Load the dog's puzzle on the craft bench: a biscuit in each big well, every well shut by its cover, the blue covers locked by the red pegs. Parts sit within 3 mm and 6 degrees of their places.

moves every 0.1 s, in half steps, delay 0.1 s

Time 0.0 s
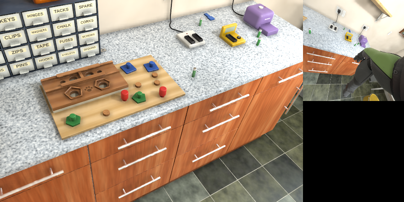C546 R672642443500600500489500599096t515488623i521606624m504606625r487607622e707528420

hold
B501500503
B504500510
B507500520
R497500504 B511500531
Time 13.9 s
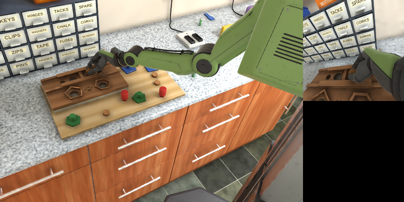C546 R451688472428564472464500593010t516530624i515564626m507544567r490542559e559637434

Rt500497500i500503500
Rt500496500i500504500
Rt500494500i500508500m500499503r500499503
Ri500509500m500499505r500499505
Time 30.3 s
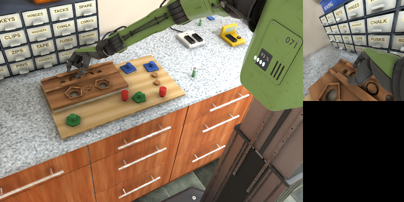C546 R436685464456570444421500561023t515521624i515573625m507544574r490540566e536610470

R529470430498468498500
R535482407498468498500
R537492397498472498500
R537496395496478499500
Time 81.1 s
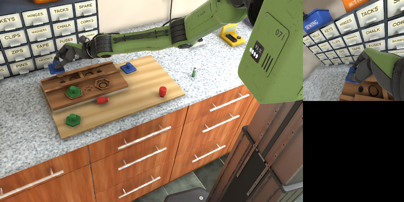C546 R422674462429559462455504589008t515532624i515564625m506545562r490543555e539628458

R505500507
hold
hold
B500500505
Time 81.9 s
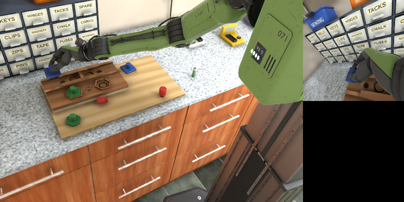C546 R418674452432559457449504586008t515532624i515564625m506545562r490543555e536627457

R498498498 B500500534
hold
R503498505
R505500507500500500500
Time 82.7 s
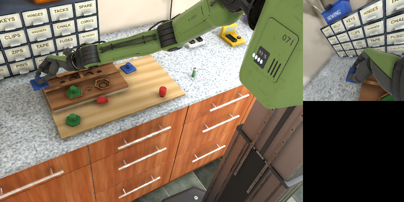C546 R412674438435559452443504582008t515532624i515564625m506545562r490543555e528627451

hold
R505502515
R511506530500502500500
R521516553496506499500
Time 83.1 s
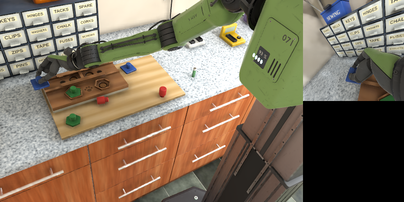C546 R412674440435559452443504582008t515532624i515564625m506545562r490543555e528627451

R525524565492510497500
R519528552494508497500
R511530528
R503522509
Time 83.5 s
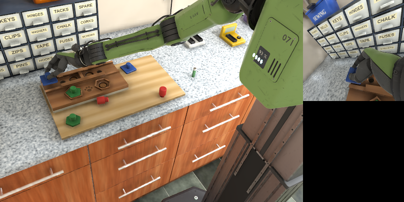C546 R417679451434558453447508585008t515532624i515564625m506545562r490543555e530625455

R500510502500500500500
hold
hold
hold
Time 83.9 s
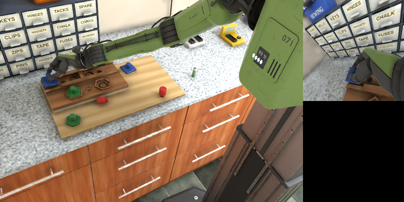C546 R417682451434558453447508585008t515532624i515564625m506545562r490543555e530625454

hold
hold
R500502498
R500506500500498500500
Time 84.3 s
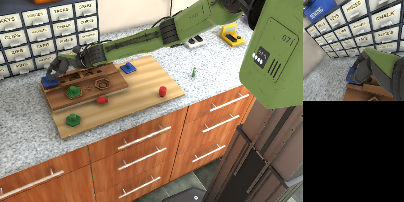C546 R417682451434558453447508585008t515532624i515564625m506545562r490543555e530625454

R500508500
R500510500500498500500
R500510500
R500512500
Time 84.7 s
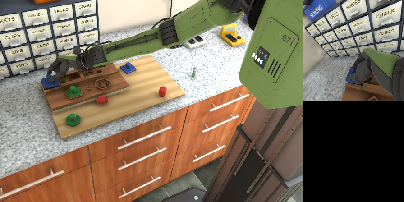C546 R417684451434558452446508584008t515532624i515564625m506545562r490543555e529626453

R498508500
R500508500
R500508500
R500510500
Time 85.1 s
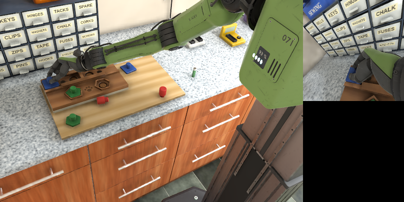C546 R417686451434558452446508584008t515532624i515564625m506545562r490543555e529627452

R500510500
hold
hold
hold
hold
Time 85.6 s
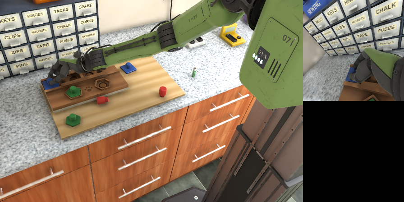C546 R417687451434558452446508584008t515532624i515564625m506545562r490543555e528627450

hold
hold
R500502502
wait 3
R506502503
R511502506500498500500
R520502512500496500500
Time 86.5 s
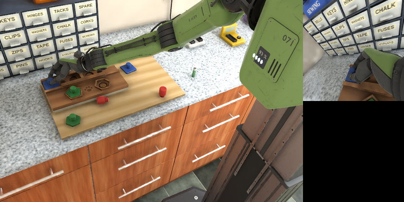C546 R417687452434558452446508584008t516532624i515564625m506545562r490543555e528627451

R527502517500494500500
R533500520500494500500
R535500522500492500500
R535502521500492500500
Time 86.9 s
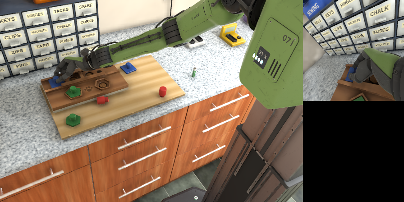C546 R423687455436558450443508582008t516532624i515564625m506545562r490543555e532626455

R533502520500492500500
R533502520500490500500
R535502522500490500500
R533502522500490500500
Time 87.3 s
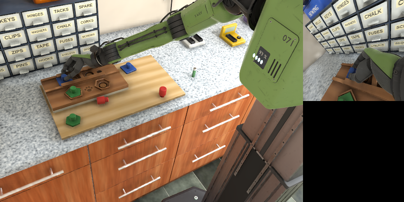C546 R430687459440558446438508578008t516532624i515563625m506545562r490543555e537623461

R531500520500490500500
R525500517500490500500
R520500512
R513500508500496500500
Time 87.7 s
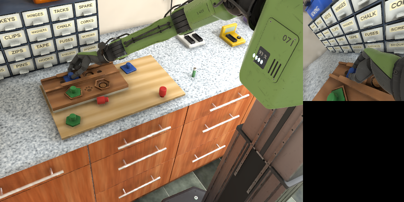C546 R435687463443558442432508573008t516532624i515563624m506545562r490543555e540619466

R509500506500496500500
hold
hold
hold
